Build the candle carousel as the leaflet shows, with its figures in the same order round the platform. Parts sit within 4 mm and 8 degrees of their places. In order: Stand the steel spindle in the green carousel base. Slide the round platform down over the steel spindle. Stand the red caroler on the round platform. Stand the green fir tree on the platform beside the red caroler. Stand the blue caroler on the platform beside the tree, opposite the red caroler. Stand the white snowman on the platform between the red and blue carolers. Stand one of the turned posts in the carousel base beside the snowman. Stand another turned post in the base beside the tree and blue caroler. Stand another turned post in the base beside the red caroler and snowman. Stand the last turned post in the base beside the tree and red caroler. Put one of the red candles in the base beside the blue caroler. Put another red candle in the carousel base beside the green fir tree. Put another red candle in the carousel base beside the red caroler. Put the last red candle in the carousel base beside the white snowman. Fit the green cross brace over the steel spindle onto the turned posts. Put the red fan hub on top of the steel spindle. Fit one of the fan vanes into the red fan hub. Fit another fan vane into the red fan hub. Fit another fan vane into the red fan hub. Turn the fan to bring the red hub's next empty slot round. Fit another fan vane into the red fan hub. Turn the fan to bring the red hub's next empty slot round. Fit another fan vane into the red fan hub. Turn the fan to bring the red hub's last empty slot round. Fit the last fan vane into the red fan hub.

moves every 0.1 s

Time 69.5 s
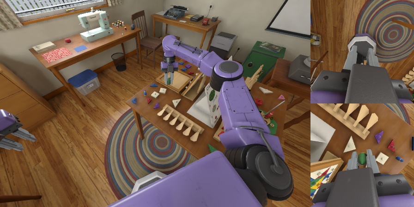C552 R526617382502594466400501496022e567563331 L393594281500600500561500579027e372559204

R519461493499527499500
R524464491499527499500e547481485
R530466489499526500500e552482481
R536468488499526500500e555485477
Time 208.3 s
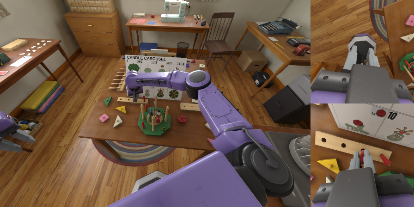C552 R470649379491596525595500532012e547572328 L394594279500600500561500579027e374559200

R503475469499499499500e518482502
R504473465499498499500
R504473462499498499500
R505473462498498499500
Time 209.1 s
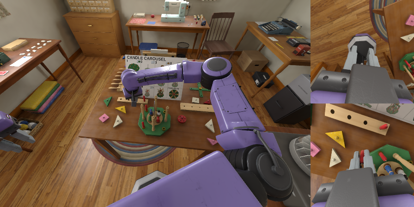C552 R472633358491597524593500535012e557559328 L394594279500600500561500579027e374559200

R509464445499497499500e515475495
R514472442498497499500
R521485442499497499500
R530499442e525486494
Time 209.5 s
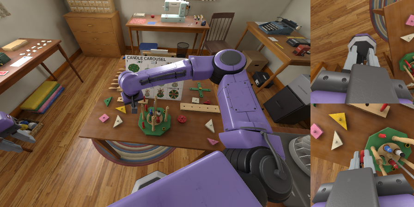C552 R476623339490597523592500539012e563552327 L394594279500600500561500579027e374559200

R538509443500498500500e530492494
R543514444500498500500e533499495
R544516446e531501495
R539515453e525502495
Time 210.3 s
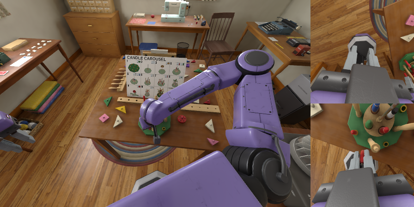C552 R498631313489597523591500541012e581552323 L394594279500600500561500579027e374559200

R544530516501506500500e546525487
R545532521500506500500
R542529520501506500500
R533523516501505500500
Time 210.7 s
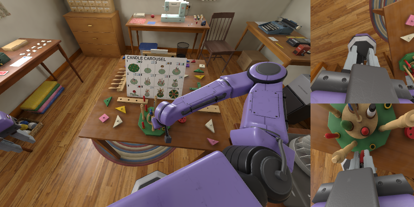C552 R511640318490596524594501535012e595560318 L394594279500600500561500579027e373559200

R523516511
R513509507
hold
hold
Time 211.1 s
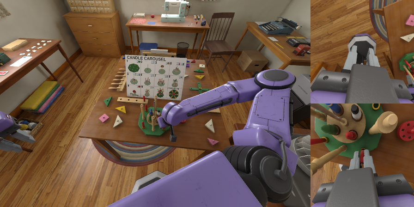C552 R517644321491596526595500532012e601563315 L394594279500600500561500579027e373559200

hold
hold
R500501500
R499503500
R499504500
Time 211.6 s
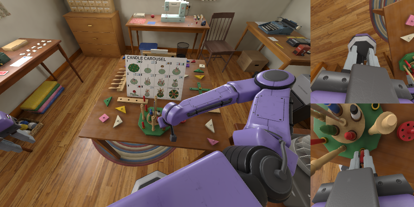C552 R517645321491596526595500532012e601563315 L394594279500600500561500579027e373559200

R499506500
R499506500
R500507500
R500506500
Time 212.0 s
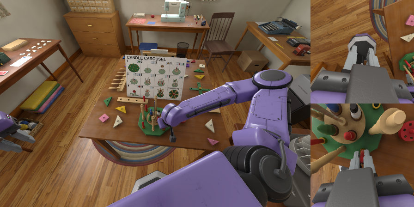C552 R517647321491596526595500532012e600563316 L394594279500600500561500579027e374559200

R500507500
R500507500
R500507500
R500507500
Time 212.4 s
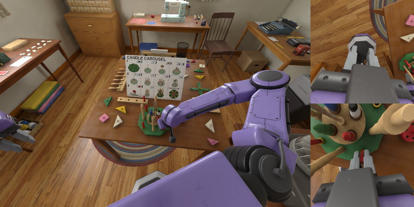C552 R517649321491596526595500532012e599564316 L394594279500600500561500579027e374559200

R500506500
R500505500
R500500500
hold
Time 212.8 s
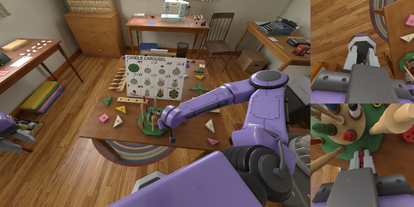C552 R517649321491596526595500532012e599564317 L394594279500600500561500579027e373559200

hold
hold
hold
hold
R500500500500500500514
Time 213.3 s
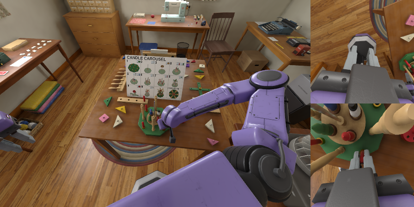C552 R517649321491596526595500532013e599564317 L394594279500600500561500579027e373559200

hold
hold
hold
R500499500
R500493500
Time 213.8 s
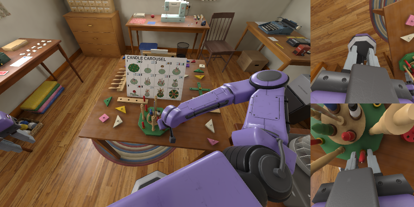C552 R517649321491596526595500532026e599564317 L394594279500600500561500579027e374559200

R500485500
R500470499499500499500
R500455499498500499500
R500441500497501499500
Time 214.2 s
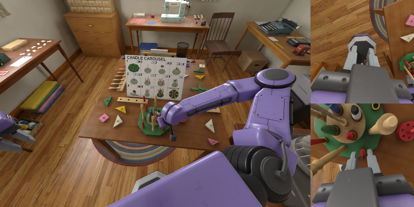C552 R517642321491596525595500532026e601561315 L394594279500600500561500579027e373559200

R499432502496501499500e509477487
R496428507495500498500e504475490
R491428515495500498500
R484435526494500498500
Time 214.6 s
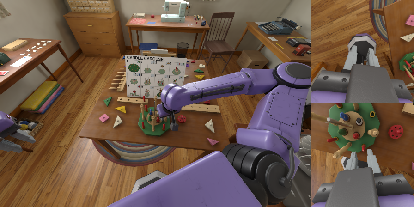C552 R516623322493597522595500532026e603553312 L394594279500600500561500579027e373559200

R477444538494500498500
R471461549494500498500e464478515
R467477557494500498500e457486520
R464495562495500498500e452496524
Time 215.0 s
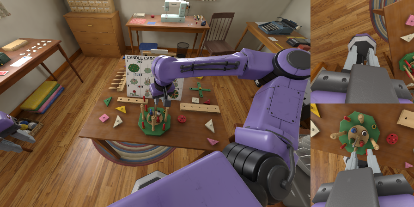C552 R508606337495599514595500532026e594545315 L394594279500600500561500579027e374559200

R464507564496499498500e449502524
R464518564496500499500e447510524
R465525562497500499500e446516522
R466531560497500499500e445522520
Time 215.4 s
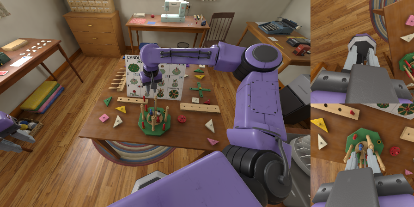C552 R497609356497600508595500532026e577547323 L394594279500600500561500579027e374559200

R468538557497500499500e444526517
R471546552497500499500e445532514
R475554545496500499500e447538510
R482556533497500499500
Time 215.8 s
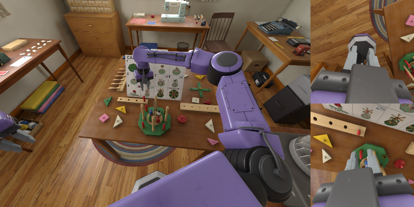C552 R488622373499600503595500532026e559556328 L394594279500600500561500579027e374559200

R488553522497500499508
R494543512
R498531506499500500500
R500519503
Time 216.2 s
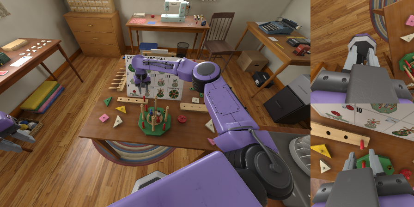C552 R485636379500600500595500532034e550565328 L394594279500600500561500579027e374559200

hold
hold
hold
hold
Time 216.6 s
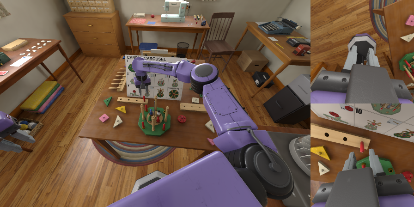C552 R485639379500600500595500532034e549566328 L394594279500600500561500579027e374559200

hold
R500504499
R500509499
R500519499
R500527499e498515500
